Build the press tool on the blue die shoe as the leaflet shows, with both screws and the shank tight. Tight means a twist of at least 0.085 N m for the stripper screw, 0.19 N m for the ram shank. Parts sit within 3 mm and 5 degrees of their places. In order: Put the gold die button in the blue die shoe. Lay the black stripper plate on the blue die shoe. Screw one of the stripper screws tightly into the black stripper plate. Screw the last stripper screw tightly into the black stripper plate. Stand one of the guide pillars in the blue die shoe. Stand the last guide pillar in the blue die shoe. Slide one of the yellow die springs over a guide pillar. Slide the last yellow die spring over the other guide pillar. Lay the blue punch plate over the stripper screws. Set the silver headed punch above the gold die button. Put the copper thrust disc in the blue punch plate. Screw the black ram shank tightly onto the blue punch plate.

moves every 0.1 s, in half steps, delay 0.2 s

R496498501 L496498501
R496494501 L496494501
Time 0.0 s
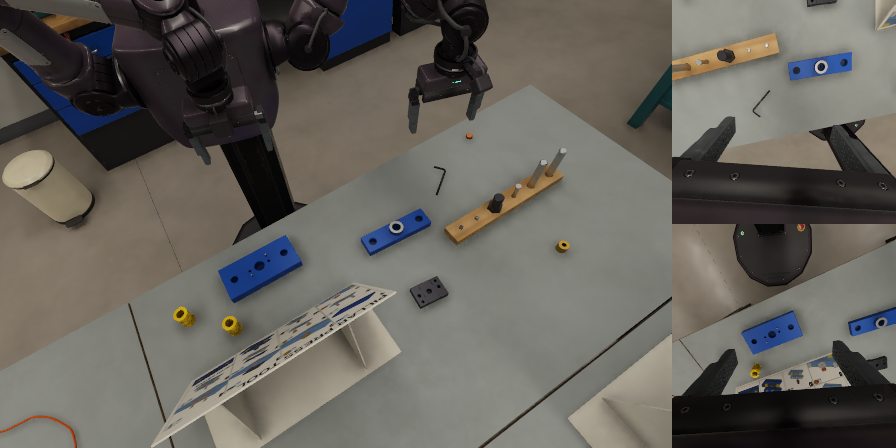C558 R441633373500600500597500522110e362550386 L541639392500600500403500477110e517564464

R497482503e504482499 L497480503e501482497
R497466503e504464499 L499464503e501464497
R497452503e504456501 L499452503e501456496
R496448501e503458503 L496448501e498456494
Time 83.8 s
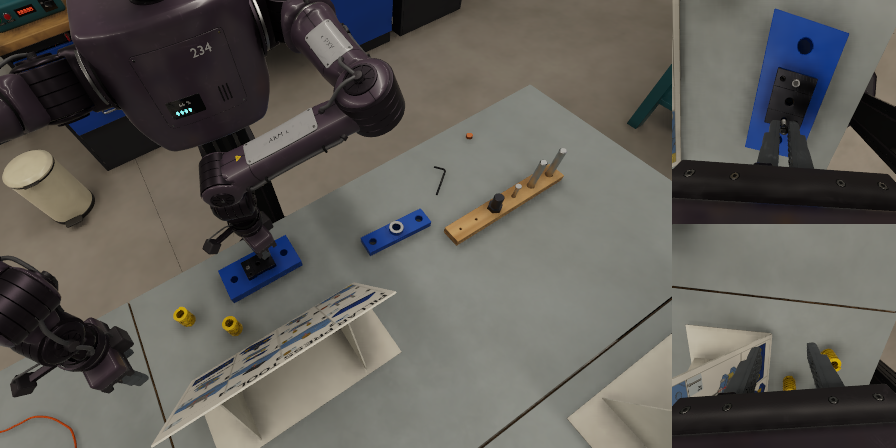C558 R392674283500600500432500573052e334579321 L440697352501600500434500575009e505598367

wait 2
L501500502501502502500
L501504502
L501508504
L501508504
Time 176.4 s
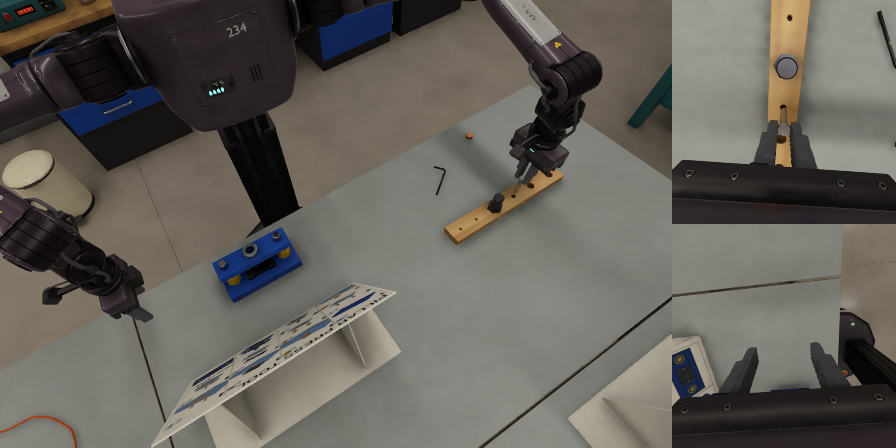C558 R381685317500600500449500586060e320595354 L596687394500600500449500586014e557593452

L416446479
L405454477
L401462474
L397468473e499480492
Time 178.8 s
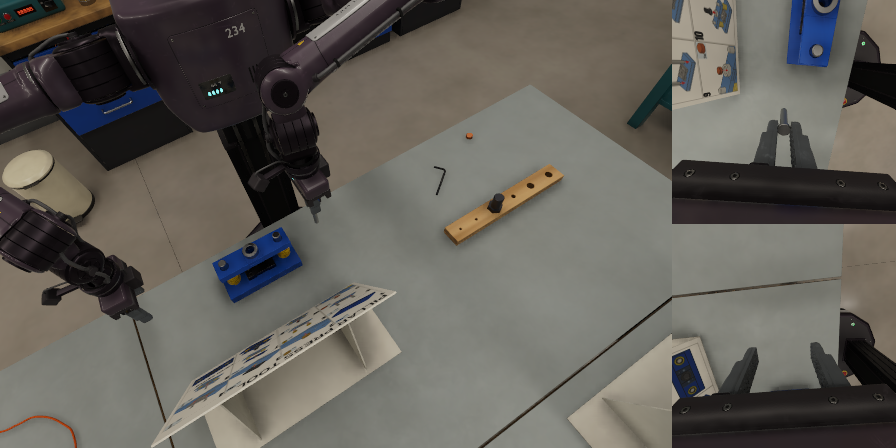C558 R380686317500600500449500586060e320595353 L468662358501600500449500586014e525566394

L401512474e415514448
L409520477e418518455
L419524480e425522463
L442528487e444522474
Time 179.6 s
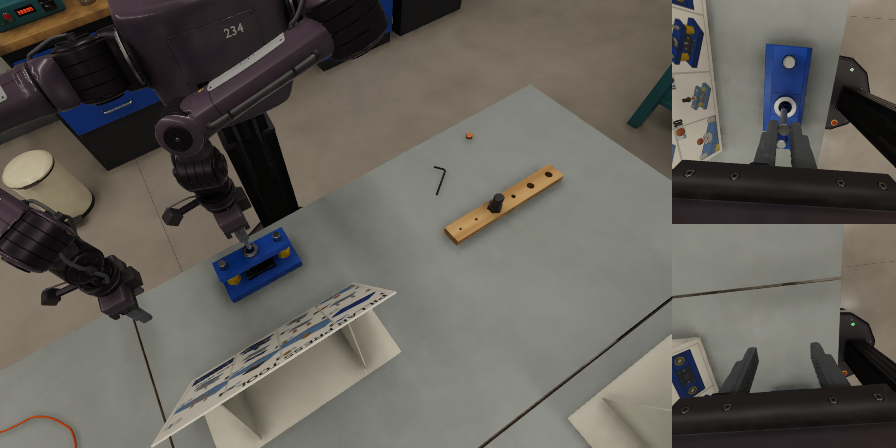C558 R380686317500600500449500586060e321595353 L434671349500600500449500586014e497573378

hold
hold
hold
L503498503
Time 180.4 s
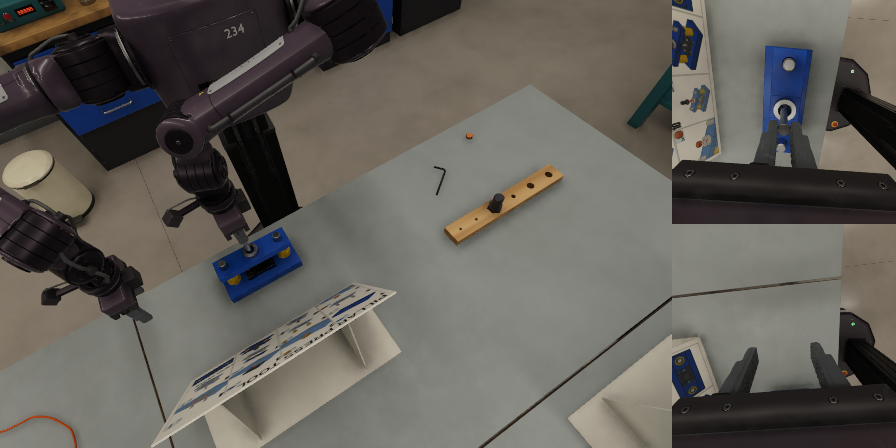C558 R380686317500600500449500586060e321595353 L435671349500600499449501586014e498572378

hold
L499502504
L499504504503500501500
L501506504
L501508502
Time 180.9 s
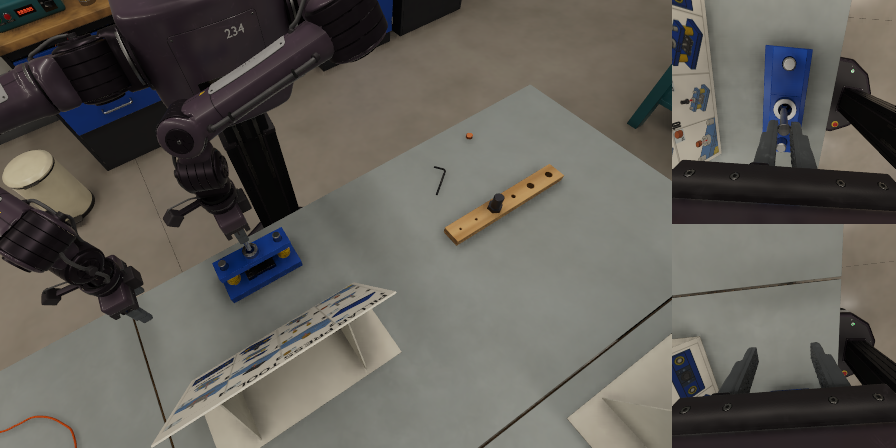C558 R380686317500600500449500586060e321595353 L434671349500600500449500586014e497573378

L501510502
L501510504
L501508504
L501508504
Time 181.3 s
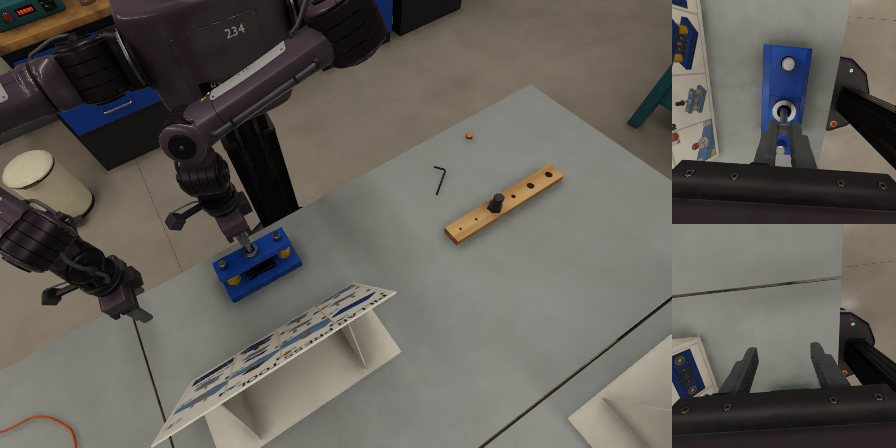C558 R381686317500600500449500586060e321595353 L435673349500600500449499586014e497574377

L501510502
L501510502
L501508504
L501508504
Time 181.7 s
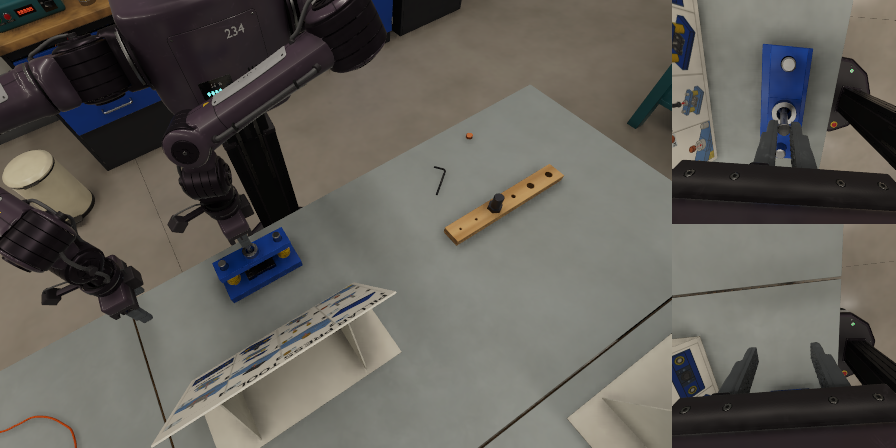C558 R381686317500600500449500586060e321595353 L434676349500600501449499586014e497576376

L501510504
L501510504
L501510504
L501508502
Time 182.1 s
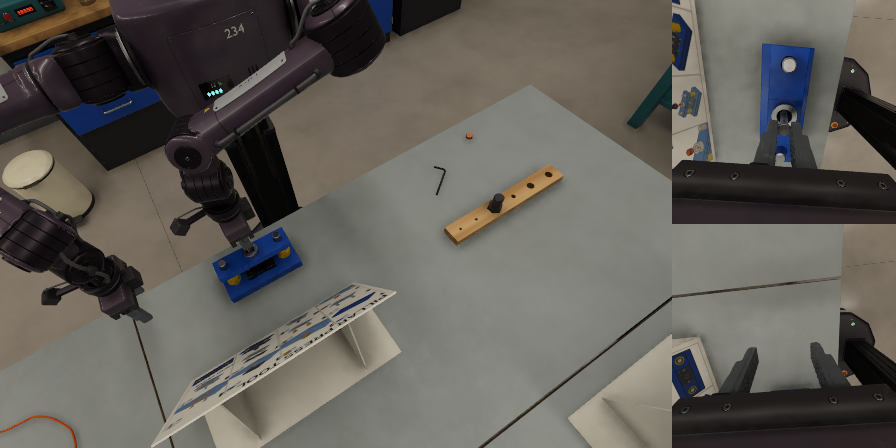C558 R381686317500600500449500586060e321595353 L435678349500600500449499586014e497577376

hold
hold
hold
L501506504498500501509
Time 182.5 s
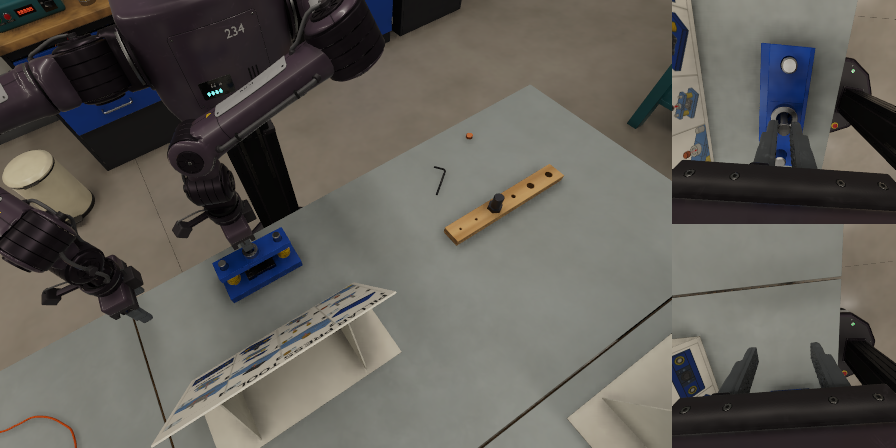C558 R381686317500600500449500586060e321595353 L434680349500600501449499586014e496578376

L501514504
L501516502
L501516502
L501516504
L501514504
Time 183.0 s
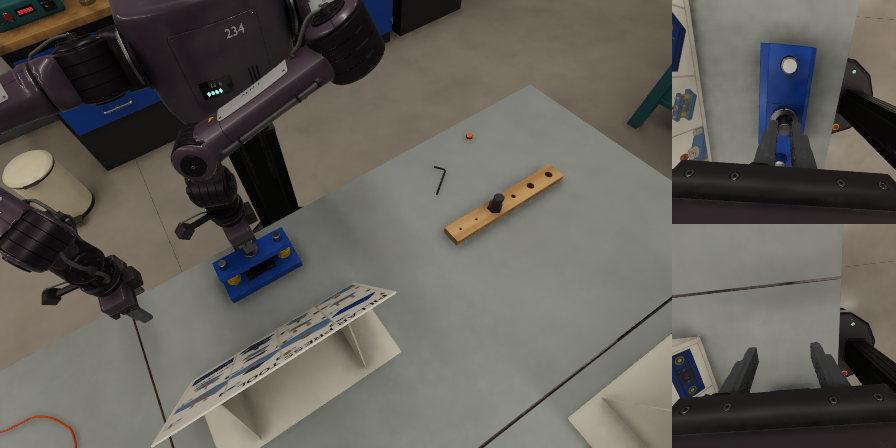C558 R381686317500600500449500586060e321595353 L434683349499600500449500586014e496580375

hold
L501502502500500500510
L501500502500500500509
L499498504
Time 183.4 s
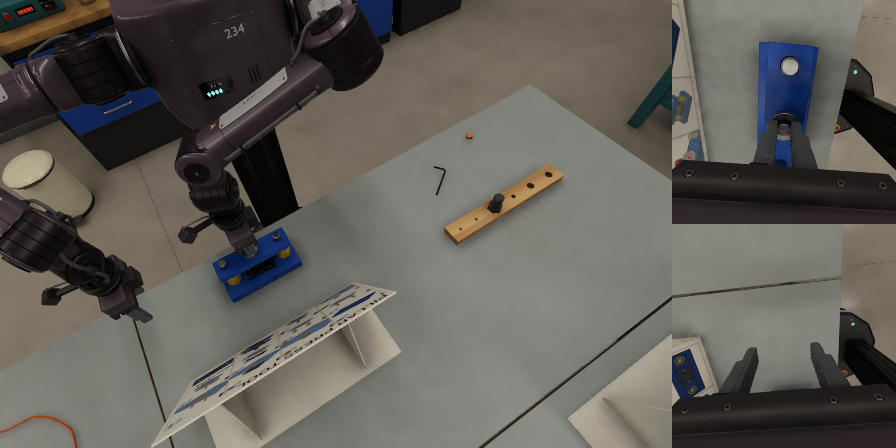C558 R381686317500600500449500586060e321595353 L434685349499600500449500586021e496582375

hold
hold
hold
hold
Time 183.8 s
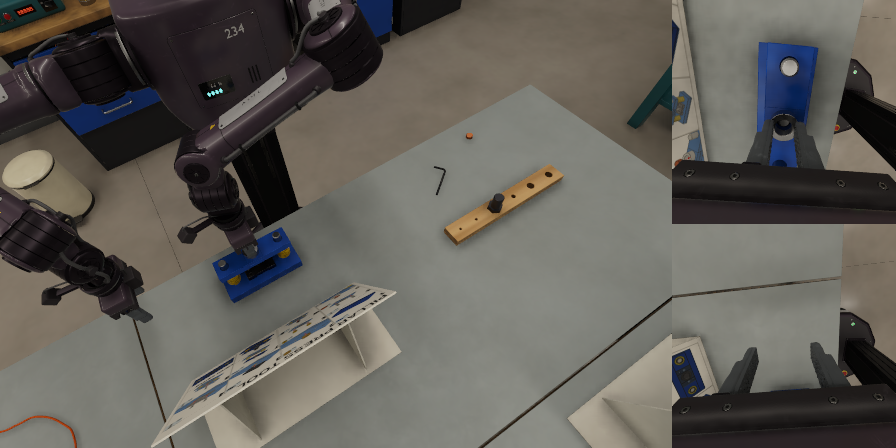C558 R381686317500600500449500586060e321595353 L434685349499600500449500586024e496582375

hold
L510482503500500500515e506484504
L521468505
L546468511
L576478517
L595486521
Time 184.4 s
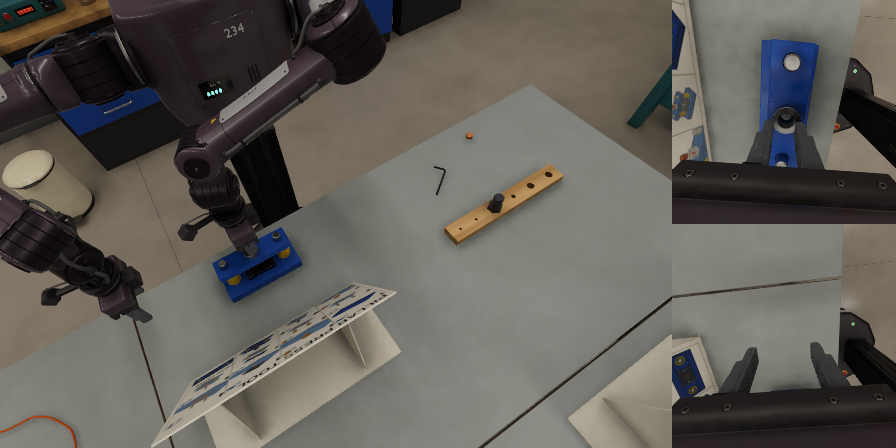C558 R380686317500600500449500586060e321595353 L437681350499600500449500586024e501577377

L602492525e578482540
L603498527e576484545
L600500530e573488550
L600504534e573494555
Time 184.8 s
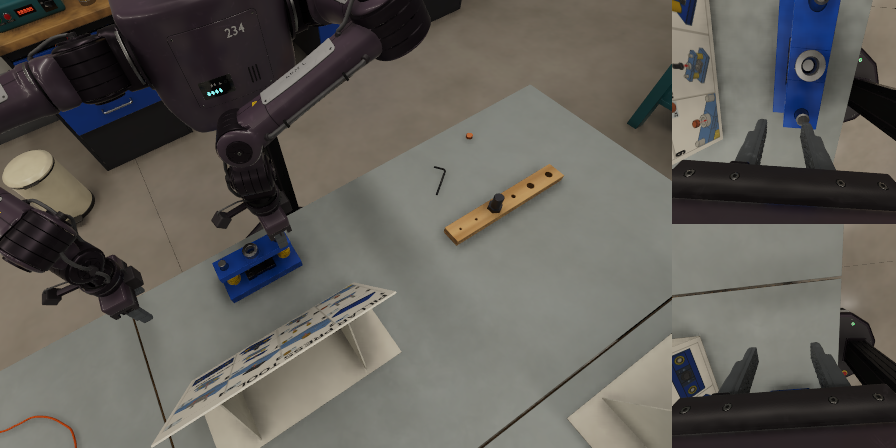C558 R381686317500600500449500586060e321595353 L458679354499600500449500586039e519574386

L601504538e568496560
L600506543e567496567
L597508546e562500571
L595508546e557504575
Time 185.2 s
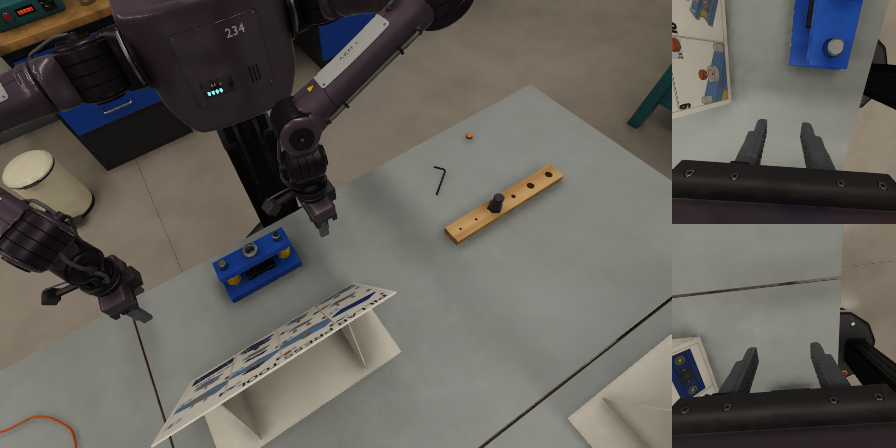C558 R381686317500600500449500586060e320595354 L480680361499600500449500586039e536572400

L592508550e557518582
L591510552e564544596
L591512557e556552601
L590514561e542548606
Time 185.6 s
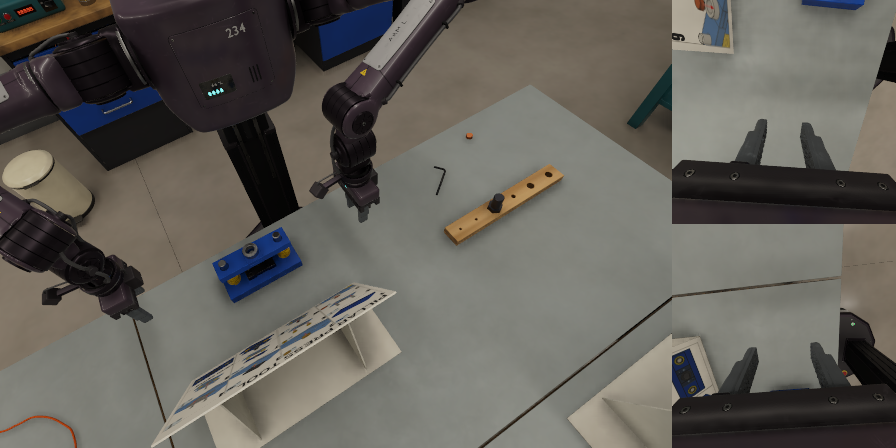C558 R381686317500600500449500586060e320595354 L501682371499600500449500586039e549577420

L587514564e532544612
L585514565
L581514566
L578514570e497546610
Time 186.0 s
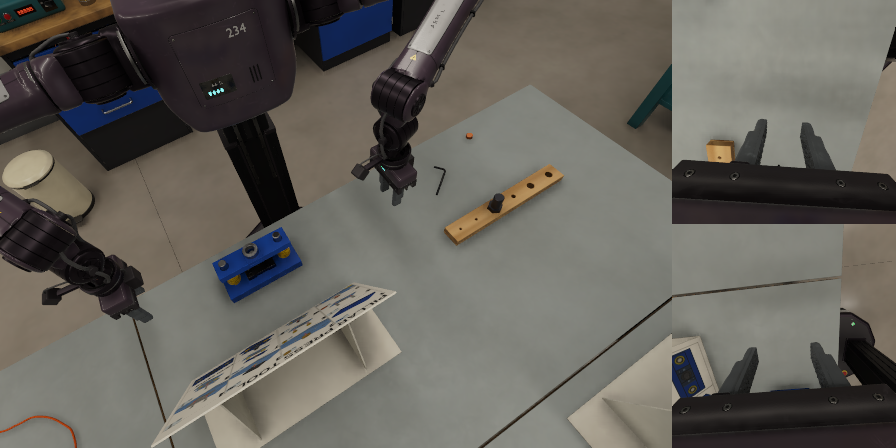C558 R381685317500600500449500586060e320595354 L521685384499600500449500586039e557587446

L577516572e487550607
L576518575
L574518575
L570516577
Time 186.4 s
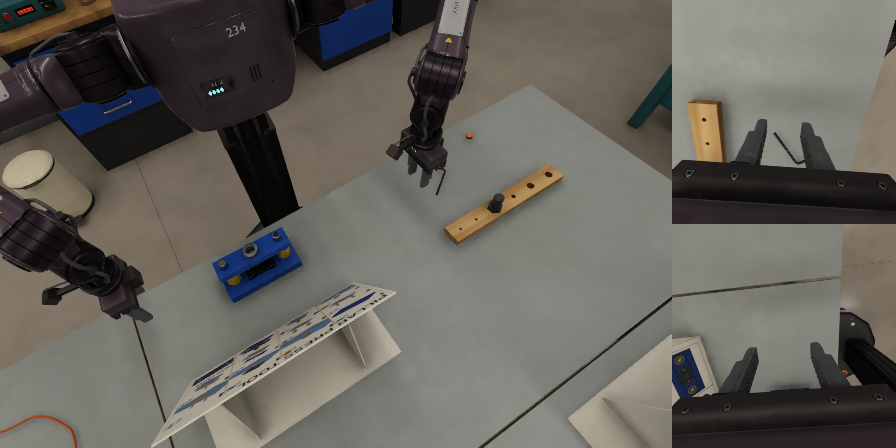C558 R381686317500600500449500586060e320595353 L538688400499600500449500586039e554597471

L567518580e464516572
L565520581e467500561
L563520581e467492555
L561520582e468498546
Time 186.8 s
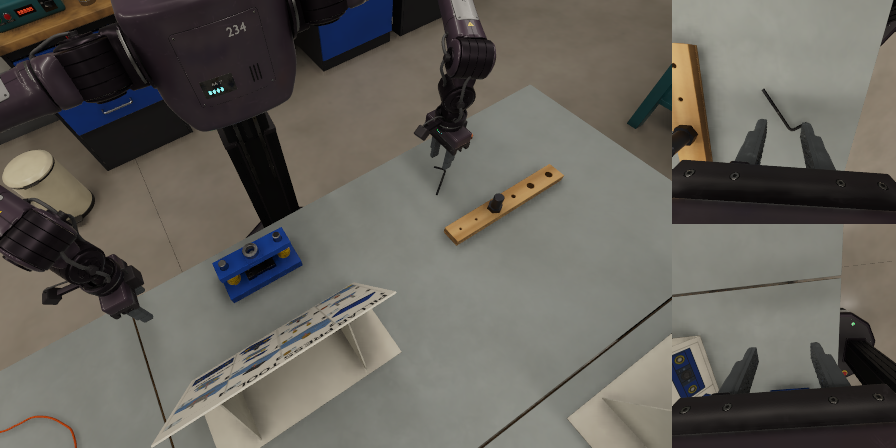C558 R381685317500600500449500586060e321595353 L554693417499600500449500586039e545601488

L561520582e469500539
L558524585
L552528585
L548530580
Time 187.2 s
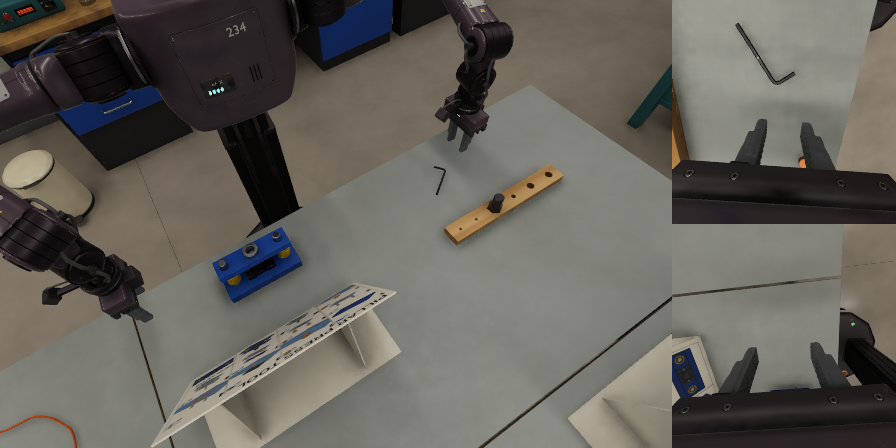C558 R381685317500600500449500586060e321595353 L568697435499600500449500586039e538601497

L541530572e486502514
L529530551
L517526530
L505514515
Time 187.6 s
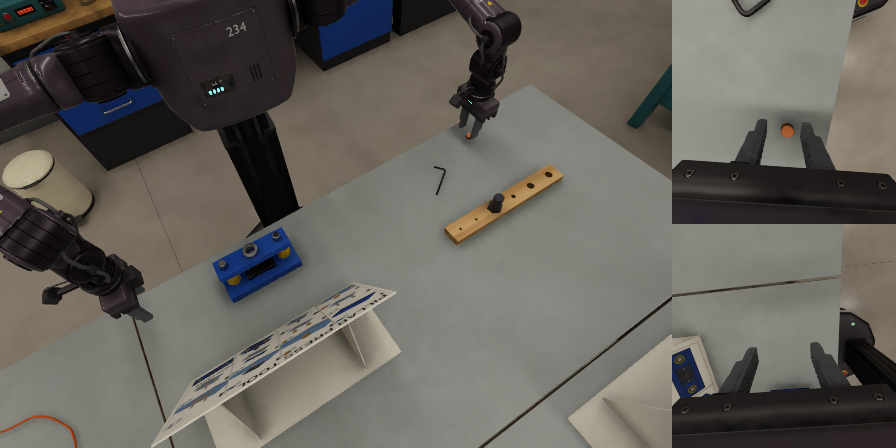C558 R381685317500600500449500586060e321595353 L578705452499600500449500586039e535601500

hold
L498498501
hold
hold
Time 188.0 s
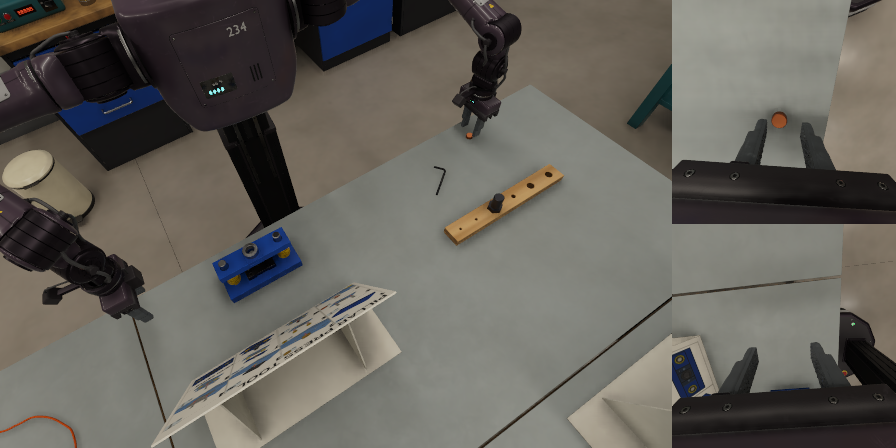C558 R381685317500600500449500586060e321595353 L580707454499600500449500586039e536601500

hold
L496500499
hold
L496498499
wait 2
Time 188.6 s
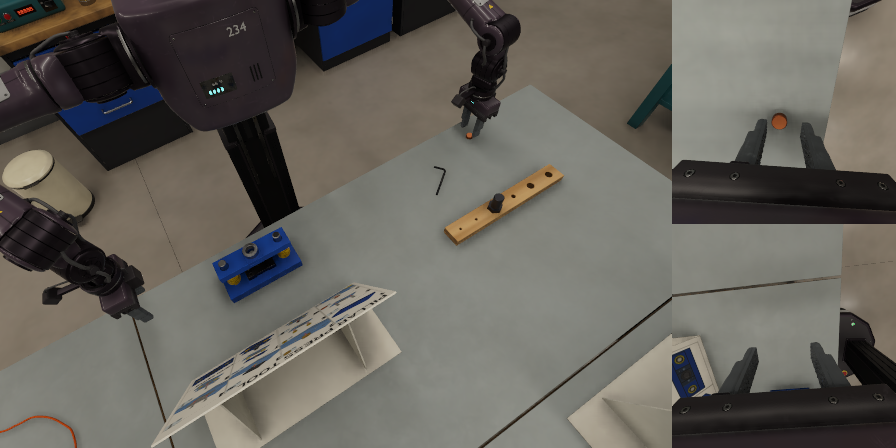C558 R381685317500600500449500586060e321595353 L580708454499600500449500586039e536601500

hold
L501508497499500498500
L502516495
L501518497
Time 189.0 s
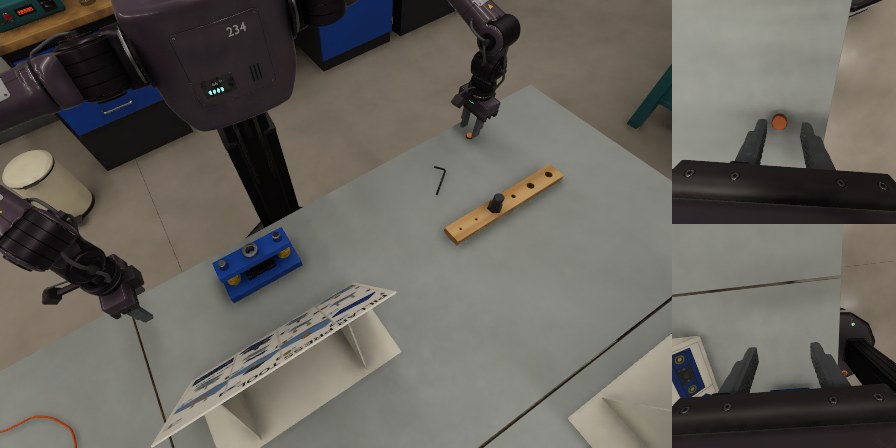C558 R381685317500600500449500586060e321595353 L580708453500600500449500586039e536601500

L499516498500500500462
L498510501
L498504501
hold
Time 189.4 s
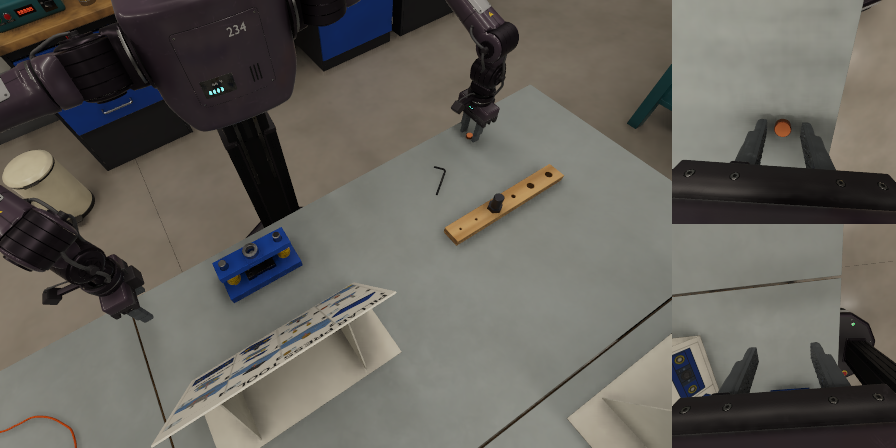C558 R381685317500600500449500586060e321595353 L580712453500600500449500586039e538601497

hold
hold
hold
hold
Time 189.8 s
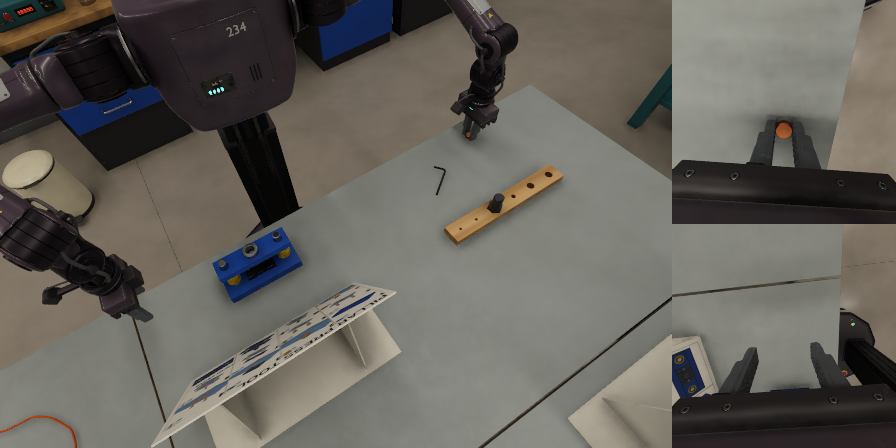C558 R381685317500600500449500586060e321595353 L580712453500600500449500586019e538601497

hold
L498480501
L498462501
L498450501
L496444501e483502517
L496450501
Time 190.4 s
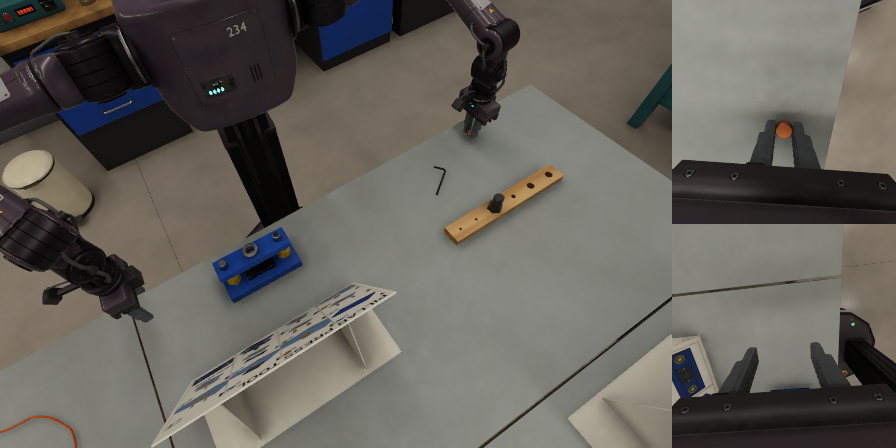C558 R381685317500600500449500586060e321595353 L580707453500600500449500586019e535600500

L498462501
L498480501
L500494500
hold
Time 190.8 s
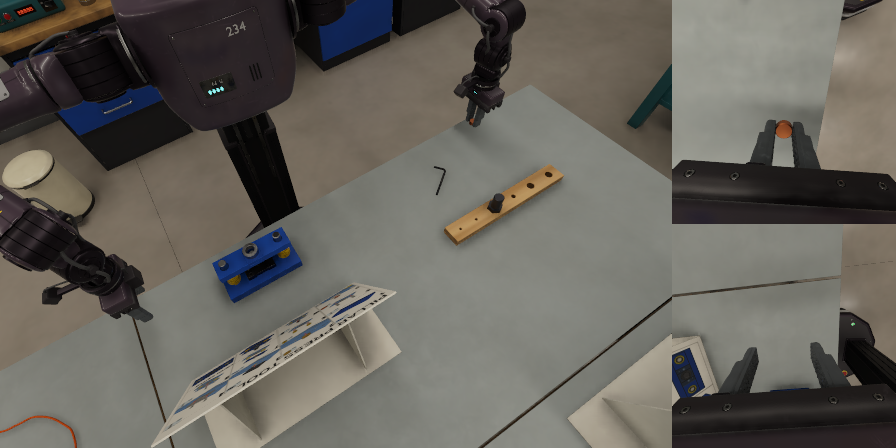C558 R381685317500600500449500586060e321595353 L580697453500600500449500586019e533600502

hold
hold
L495498491
L487498471
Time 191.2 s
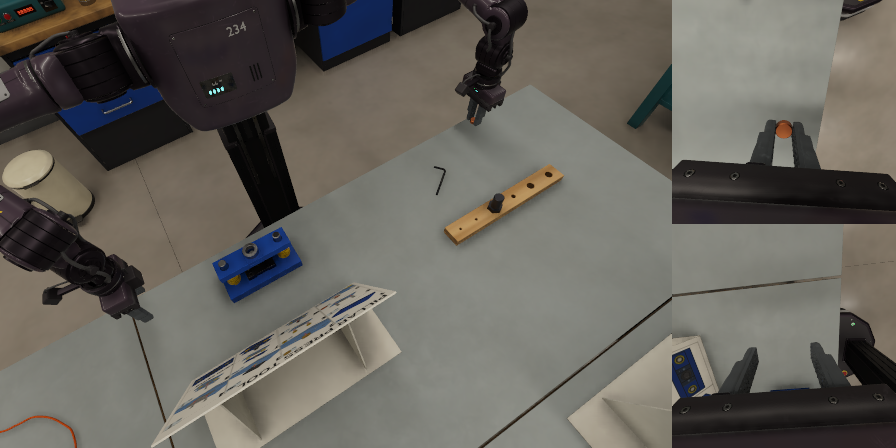C558 R381685317500600500449500586060e321595353 L580697453500600500449500586019e533600502

L477498442
L467496414e531510468
L453490394e541512453
L440484381500502500500e549502440
